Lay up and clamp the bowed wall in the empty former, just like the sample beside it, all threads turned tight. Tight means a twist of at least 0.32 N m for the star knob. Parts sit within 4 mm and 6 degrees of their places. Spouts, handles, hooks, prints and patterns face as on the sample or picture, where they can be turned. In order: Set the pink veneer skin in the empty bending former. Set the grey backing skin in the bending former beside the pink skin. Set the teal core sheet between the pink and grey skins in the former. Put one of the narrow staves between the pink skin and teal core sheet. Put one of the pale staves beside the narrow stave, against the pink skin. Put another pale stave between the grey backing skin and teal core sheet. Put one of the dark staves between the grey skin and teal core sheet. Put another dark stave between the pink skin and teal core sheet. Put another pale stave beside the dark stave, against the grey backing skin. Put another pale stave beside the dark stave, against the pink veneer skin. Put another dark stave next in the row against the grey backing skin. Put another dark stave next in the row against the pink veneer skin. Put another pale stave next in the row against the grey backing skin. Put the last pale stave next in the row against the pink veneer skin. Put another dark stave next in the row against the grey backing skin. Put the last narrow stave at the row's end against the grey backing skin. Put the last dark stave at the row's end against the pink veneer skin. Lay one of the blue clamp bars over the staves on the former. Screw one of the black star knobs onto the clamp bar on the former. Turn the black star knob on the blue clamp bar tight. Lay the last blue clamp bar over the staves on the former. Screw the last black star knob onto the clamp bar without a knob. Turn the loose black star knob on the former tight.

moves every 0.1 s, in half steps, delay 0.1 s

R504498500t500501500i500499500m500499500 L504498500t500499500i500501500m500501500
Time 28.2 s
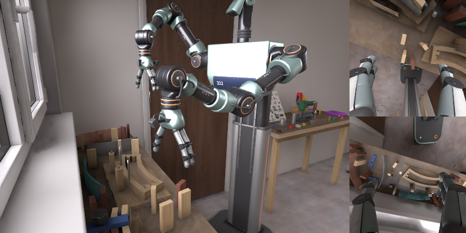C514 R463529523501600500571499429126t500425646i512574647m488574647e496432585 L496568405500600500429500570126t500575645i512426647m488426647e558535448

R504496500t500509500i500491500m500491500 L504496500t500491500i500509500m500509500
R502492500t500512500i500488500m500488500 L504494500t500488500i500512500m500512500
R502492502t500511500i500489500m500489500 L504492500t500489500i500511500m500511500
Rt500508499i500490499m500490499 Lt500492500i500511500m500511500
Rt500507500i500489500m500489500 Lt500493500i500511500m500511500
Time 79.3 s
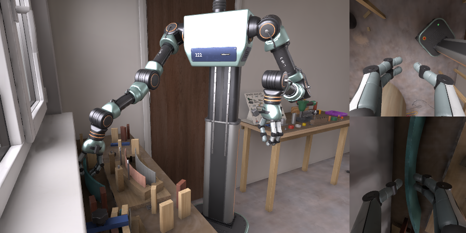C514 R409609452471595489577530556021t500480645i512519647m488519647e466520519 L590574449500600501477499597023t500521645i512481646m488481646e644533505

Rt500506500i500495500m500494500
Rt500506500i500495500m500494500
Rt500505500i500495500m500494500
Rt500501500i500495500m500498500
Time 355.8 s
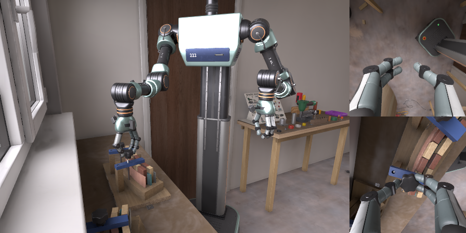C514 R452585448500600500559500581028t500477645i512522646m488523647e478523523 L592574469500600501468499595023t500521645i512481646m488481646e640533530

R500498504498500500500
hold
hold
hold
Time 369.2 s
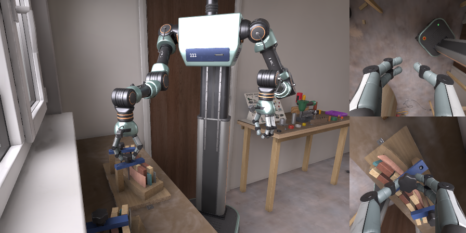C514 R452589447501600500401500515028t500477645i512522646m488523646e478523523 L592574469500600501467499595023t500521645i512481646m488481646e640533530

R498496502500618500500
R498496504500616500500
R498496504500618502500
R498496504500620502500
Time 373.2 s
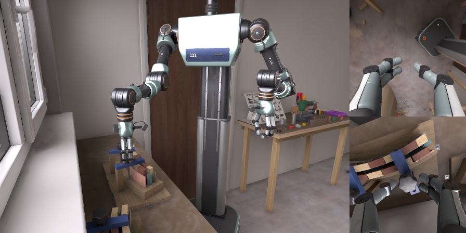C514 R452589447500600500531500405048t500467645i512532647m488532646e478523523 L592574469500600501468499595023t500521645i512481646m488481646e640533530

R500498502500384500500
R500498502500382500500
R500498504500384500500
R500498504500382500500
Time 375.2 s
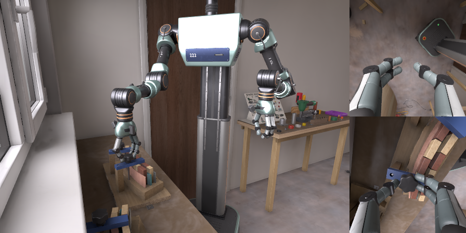C514 R452589447501600500561499579032t500474646i512523647m488523647e477522522 L592574469500600501468499595023t500521645i512481646m488481646e640533530

Rt500506498i500496499m500497499
Rt500518495i500490497m500491497
Rt500527490i500484494m500484494
Rt500528488i500481492m500481493
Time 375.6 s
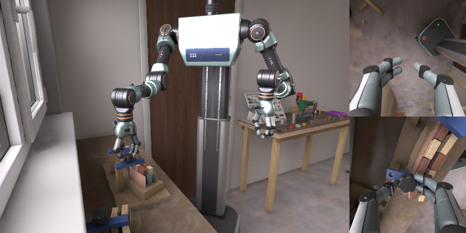C514 R452589448501600500561499579029t500475645i512521647m488521646e477522522 L592574470500600501468499595023t500521645i512481646m488481646e640533530

R502498504500524500500t500527488i500480492m500480492
R502496504498568500500
R502496502498602500500
R502496502500614500500
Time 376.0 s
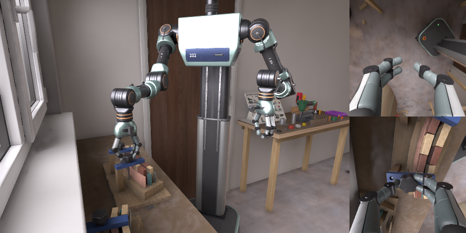C514 R452589448501600500582499557027t500476645i512520646m488521646e477523523 L592574469500600501467499595023t500521645i512481646m488481646e640533530

R502496502500616500500
R502496500500618502500
R502496500500616502500
R500496500500620500500
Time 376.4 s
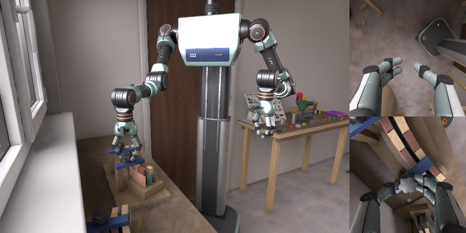C514 R452589448500600500598500480027t500476645i512520646m488521646e477523523 L592574470500600501468499595023t500521645i512481646m488481646e640533530

R500496500498618500500
R500496498500616500500
R498496498500614502500
R498496498500618502500
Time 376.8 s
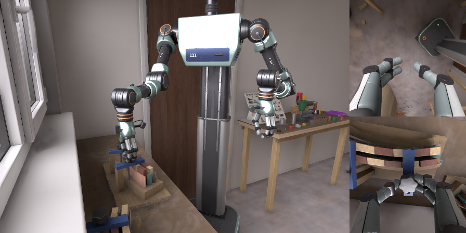C514 R453590448501600501552500414027t500476645i512520646m488521646e477523523 L592574470500600501468499595023t500521645i512481646m488481646e640533530

R498496500498618502500
R496496500498618500500
R496496500500616500500
R496496500500618500500
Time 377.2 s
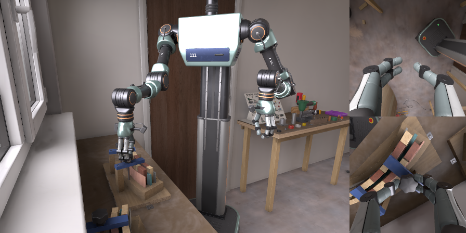C514 R453590448501600500472500404027t500476645i512520646m488521646e478523523 L592574469500600501467499595023t500521645i512481646m488481646e640533530

R496496502500616502500
R496496502500616502500
R496496502500616500500
R496496504500618500500
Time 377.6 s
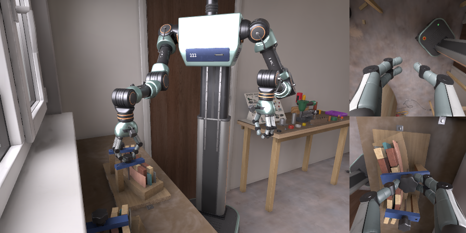C514 R453590447500600500411500455027t500476645i512520646m488521646e478523523 L592574469500600501467499595023t500521645i512481646m488481646e640533530

R496496504500618500500
R496496504500616502500
R496496504500618502500
R498496506500618500500
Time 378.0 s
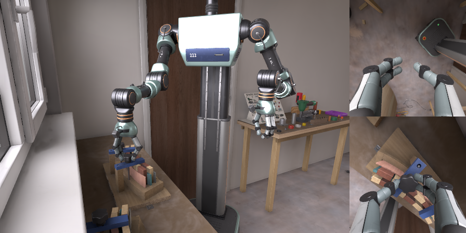C514 R452590447500600500406500534027t500476645i512520646m488521646e477522522 L592574469500600501467499595023t500521645i512481646m488481646e640533530

R498496506500618500500
R498496506500616500500
R500496506500616500500
R500496506500616500500
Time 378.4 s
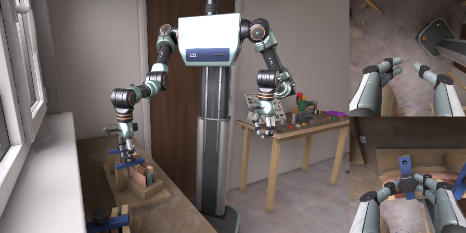C514 R452590447501600500461500592027t500476645i512520646m488521646e477523522 L592574469500600501467499595023t500521645i512481646m488481646e640533530

R500496504500594500500
R500496504500552500500
hold
hold
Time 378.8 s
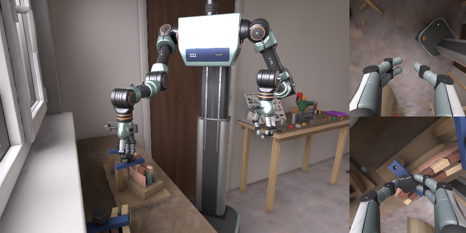C514 R452590447501600500513500599027t500476645i512520646m488521646e477522522 L592574469500600501468499595023t500521645i512481646m488481646e640533530

hold
Rt500514496i500490497m500489497
Rt500499500i500499500m500499500
Rt500499500i500501500m500501500
Rt500498500i500503500m500503500
Rt500498500i500504500m500504500
Rt500493500i500511500m500509500
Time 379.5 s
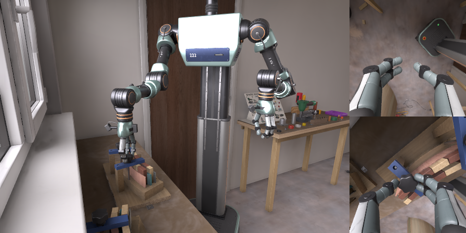C514 R452589448501600500513500599033t500473645i512522647m488523646e477522523 L592574470500600501468499595023t500521645i512481646m488481646e640533530

Rt500492500i500509500
Rt500495500
Rt500499500
hold
R502498504500478500500
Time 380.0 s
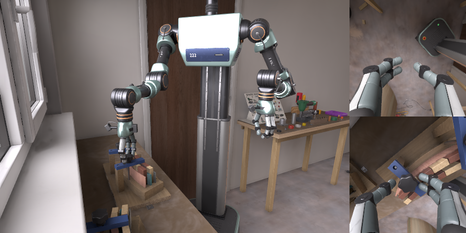C514 R452589448501600500513500599048t500466645i512531647m488531647e477522522 L592574469500600501468499595023t500521645i512481646m488481646e640533530

R500498504500436500500
R500498502500406500500
R500498502500394500500
R500498502500392500500
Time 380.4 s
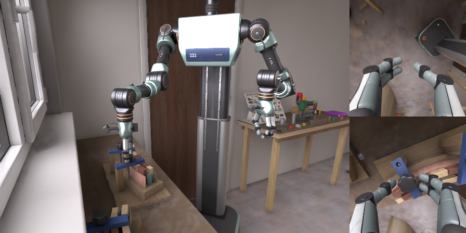C514 R452589448500600501476500597048t500467645i512532647m488532647e477522522 L592574469500600501467499595023t500521645i512481646m488481646e640533530

R500498502500392500500
R500498502498390500500
R500498502498390500500
R500498504500392500500
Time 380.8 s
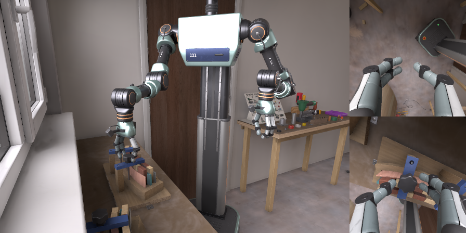C514 R452589447500600500416500554048t500467645i512532647m488532647e477523523 L592574469500600501467499595023t500521645i512481646m488481646e640533530

R500498504502394500500
R500498502500394500500
R500498502500392500500
R500498502500392500500
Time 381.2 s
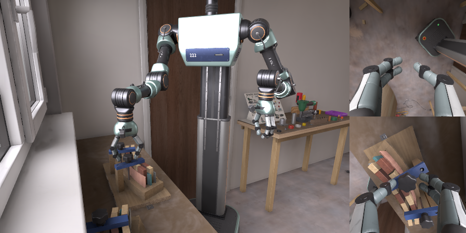C514 R452589447500600500402500481048t500467645i512532647m488532647e477523523 L592574469500600501468499595023t500521645i512481646m488481646e640533530

R500498502500392500500
R500498502500392500500
R500498502500392500500
R500498502500390500500
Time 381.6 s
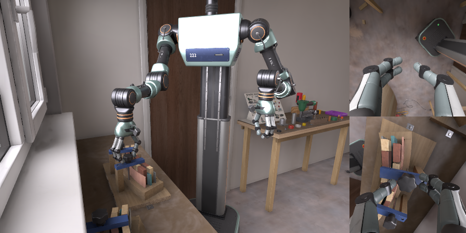C514 R452589447500600500442500419048t500467645i512532647m488532647e477523523 L592574469500600501468499595023t500521645i512481646m488481646e640533530

R500498502500392500500
R500498504500392500500
R502498504502392500500
R502498504502390500500
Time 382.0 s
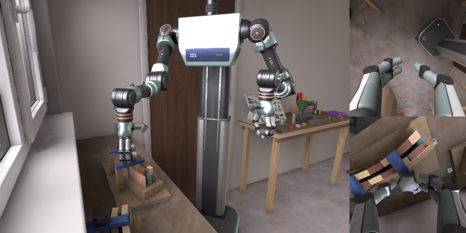C514 R452589447500600499514499401048t500467645i512532647m488532647e477523523 L592574469500600501468499595023t500521645i512481646m488481646e640533530

R500498502500392500500
R500498502500414500500
R500498502500456500500
hold
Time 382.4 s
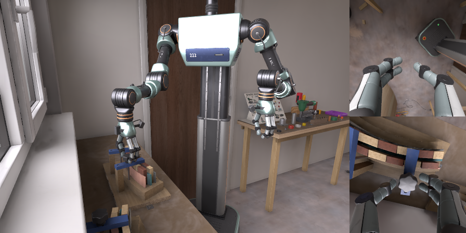C514 R452590447500600500576500435048t500467645i512532647m488532647e477523523 L592574469500600501468499595023t500521645i512481646m488481646e640533530

hold
Rt500505500i500495500m500495500
hold
Rt500505500i500495500m500495500
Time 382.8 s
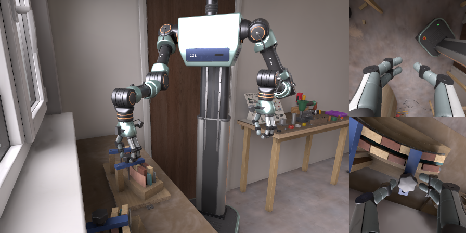C514 R452590447500600500579500439046t500468645i512531647m488531647e478523522 L592574469500600501468499595023t500521645i512481646m488481646e640533530

Rt500505500i500495500m500495500
Rt500505500i500495500m500495500
Rt500499500i500495500m500495500
Rt500499500i500495500m500495500
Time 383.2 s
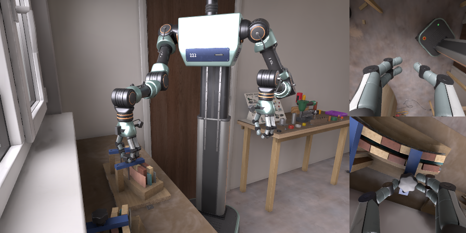C514 R452590447500600500579500439035t500473646i512525647m488525647e477523522 L592574469500600501468499595023t500521645i512481646m488481646e640533530

Ri500499500m500495500
Ri500501500m500495500
Rt500502500i500498500m500499500
Rt500512496i500491497m500493497
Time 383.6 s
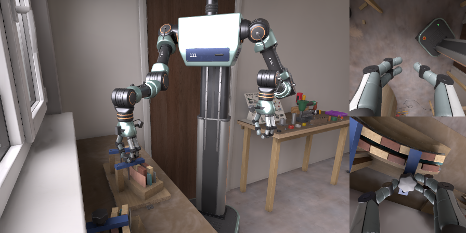C514 R452589447500600500579500439033t500471646i512523647m488520647e478523522 L592574469500600501467499595023t500521645i512481646m488481646e640533530

Rt500522492i500483494m500486494
Rt500528489i500479492m500480492
Rt500521493i500484495m500485495
R500496502500522500500m500484495
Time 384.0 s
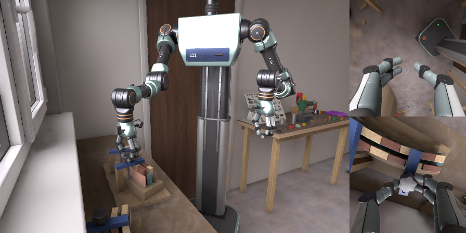C514 R452590447500600500579500439028t500475645i512520646m488520646e478523522 L592574469500600501467499595023t500521645i512481646m488481646e640533530

R500496502500562500500t500519493i500486495m500485494
R500498502500594500500t500517494i500487496m500486495
R498498502498606500500
R498496502498608500500t500518494
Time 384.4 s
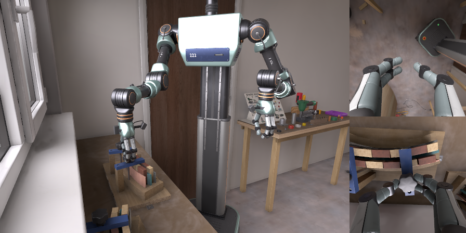C514 R452590447500600500543500410028t500474645i512520646m488520646e477522522 L592574469500600501468499595023t500521645i512481646m488481646e640533530

R500496502500608500500
R500498502500608500500
R500498502500610500500
R498498502500608500500
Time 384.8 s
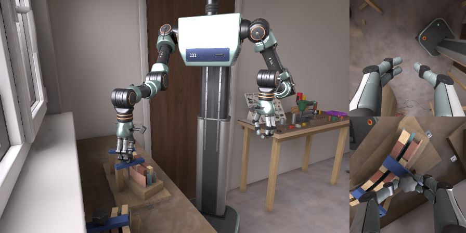C514 R452590447500600500469500405029t500474645i512520646m488520646e477523523 L592574469500600501468499595023t500521645i512481646m488481646e640533530

R498498502500608500500
R498498502500608500500
R500498502500608502500t500521493i500485495m500484495
R500496502500610502500t500523491i500483494m500482493
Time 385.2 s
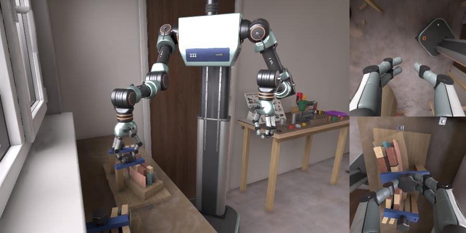C514 R452590447501600500412501453028t500474645i512519646m488520646e477522522 L592574470500600501468499595023t500521645i512481646m488481646e640533530

R500498504500608500500t500525490i500482493m500480492
R500498506498608500500m500479492
R500498506500610500500i500484493
R502496504500478500500i500485494m500478491
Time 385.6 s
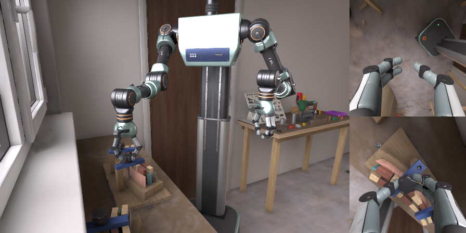C514 R452590447500600500403500525026t500475645i512517646m488520646e477523523 L592574469500600501467499595023t500521645i512481646m488481646e640533530

hold
hold
Ri500488495
hold
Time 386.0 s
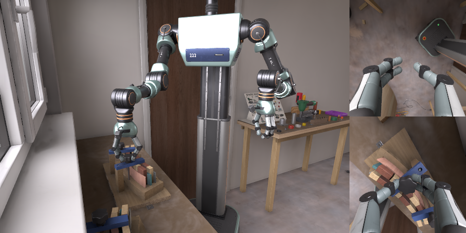C514 R452590446500600500400500508024t500476645i512515645m488520646e477522522 L592574469500600501467499595023t500521645i512481646m488481646e640533530

R501498510500500498500
R501498514500514498500
R503498518502528498500
R503498518502534498500
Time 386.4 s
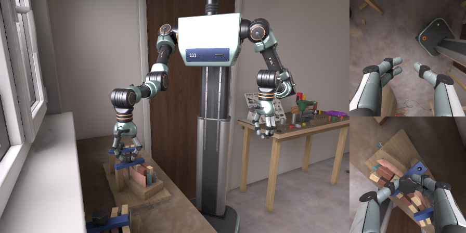C514 R452590446500600499401500517024t500476645i512515645m488520646e477523523 L592574469500600501467499595023t500521645i512481646m488481646e641533530

R503498518502534498500
R505498518502524498500i500490496m500476490
hold
hold
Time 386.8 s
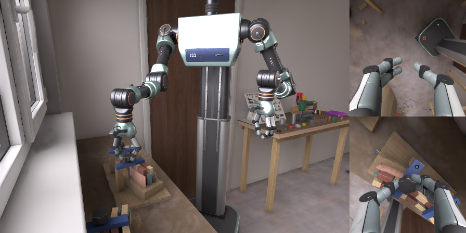C514 R452590446500600499406501534024t500476645i512514645m488521646e477523523 L592574469500600501467499595023t500521645i512481646m488481646e641533531

hold
R505498516502494500500
R505498518502488500500t500518493i500493497m500482493
R505498518502492498500t500506498i500498499m500494498
Rt500499500i500501500m500501500
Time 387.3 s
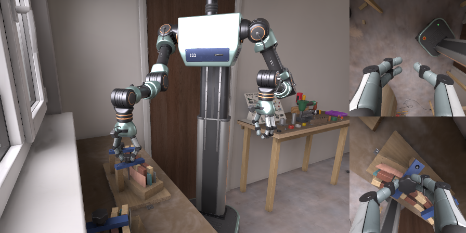C514 R452590446500600499404500530025t500476645i512515645m488521646e478523523 L592574469500600501468499595023t500521645i512481646m488481646e641533531

Rt500498500i500502500m500502500
Rt500497500i500503500m500503500
Rt500497500i500503500m500504500
Rt500494500i500511500m500506500
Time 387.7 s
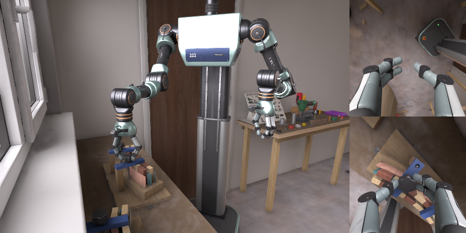C514 R452589447501600499404501529031t500473645i512518645m488523647e477523523 L592574469500600501468499595023t500521645i512481646m488481646e641533531

R503502510t500494500i500512500m500505500
Rt500497500i500512500m500504500
Rt500501500i500505501
Ri500500501
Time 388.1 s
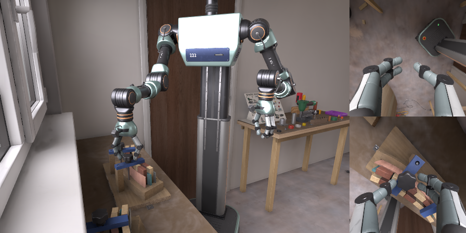C514 R452590449501600500404501529045t500467645i512530646m488529647e477523524 L592574470500600501468499595023t500521645i512481646m488481646e640533531

hold
hold
hold
hold
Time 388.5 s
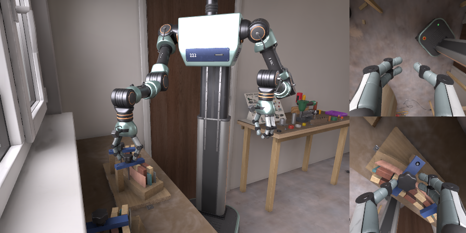C514 R452590448501600500404501529044t500469645i512530647m488530647e477523523 L592574469500600501467499595023t500521645i512481646m488481646e640533530

R500484504t500491500i500509500m500509500
R500470504t500487500i500513500m500513500
R499456512
R497454524500498500500
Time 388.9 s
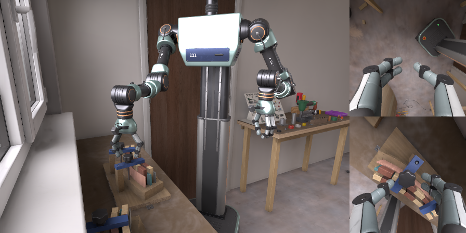C514 R452586449501600500404501529061t500460645i512539647m488538647e478524524 L592574469500600501468499595023t500521645i512481646m488481646e640533530

R491460548500496500500
R488476571500494500500
R484486599500492500500
R485490621500490500500
